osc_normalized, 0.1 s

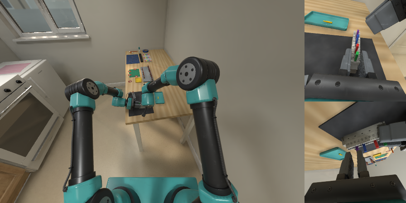R 645 37 87, 60 5 -79, 7 99 12, 12. L 672 117 41, 6 -96 -26, -100 -6 0, 20. Camera 51 0 704, 71 0 -71, 0 -100 0

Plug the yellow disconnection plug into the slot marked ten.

[0.031, -0.030, 0.037, 0.170, -0.019, -0.205, 0.32, 0.000, 0.000, 0.000, 0.000, 0.000, 0.000, 1.00]
